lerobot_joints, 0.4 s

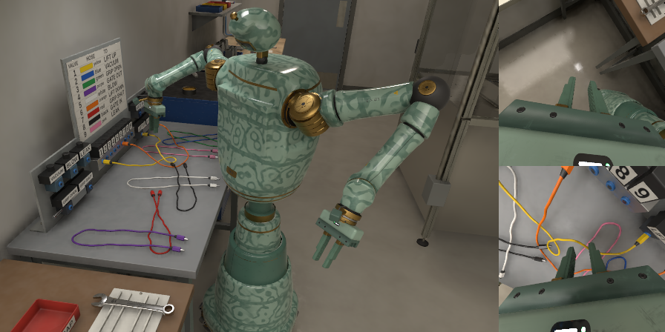R joints 87 123 -108 115 104 -71 7, 179 -577 140, 13 1 -99, 9 -100 0, 26. L joints 50 128 -103 138 32 -15 57, 189 480 153, 50 0 -87, -1 -100 0, 25. Torso joints 422. Base. Camera 822 941 827, -55 -69 -47, -80 60 5
{"right_j1.pos": 87.2, "right_j2.pos": 123.3, "right_j3.pos": -107.9, "right_j4.pos": 115.4, "right_j5.pos": 104.1, "right_j6.pos": -71.0, "right_j7.pos": 6.5, "right_grip.pos": 23, "left_j1.pos": 49.9, "left_j2.pos": 128.3, "left_j3.pos": -103.2, "left_j4.pos": 138.0, "left_j5.pos": 32.3, "left_j6.pos": -14.6, "left_j7.pos": 56.9, "left_grip.pos": 23, "t1.pos": 422.0, "forward.pos": 0.0, "left.pos": 0.0, "turn_left.pos": 0.0}

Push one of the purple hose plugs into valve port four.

{"right_j1.pos": 85.5, "right_j2.pos": 105.6, "right_j3.pos": -106.2, "right_j4.pos": 125.0, "right_j5.pos": 100.6, "right_j6.pos": -79.2, "right_j7.pos": 11.7, "right_grip.pos": 23, "left_j1.pos": 50.3, "left_j2.pos": 128.1, "left_j3.pos": -103.6, "left_j4.pos": 137.9, "left_j5.pos": 32.1, "left_j6.pos": -14.7, "left_j7.pos": 56.9, "left_grip.pos": 23, "t1.pos": 423.6, "forward.pos": 0.0, "left.pos": -0.1, "turn_left.pos": 0.0}
